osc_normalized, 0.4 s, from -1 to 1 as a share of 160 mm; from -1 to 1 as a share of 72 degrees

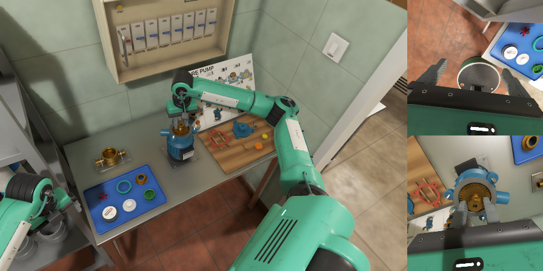R 609 -378 205, 0 0 -100, 52 85 0, 33. L 608 156 205, 0 0 -100, 0 -100 0, 110. Base. Camera 155 158 996, 34 -54 -77, -78 -62 9

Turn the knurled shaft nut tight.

[0.005, 0.000, 0.000, -0.001, 0.001, 0.711, 0.40, 0.000, 0.000, 0.000, 0.000, 0.000, 0.000, -1.00, 0.000, 0.000, 0.000]
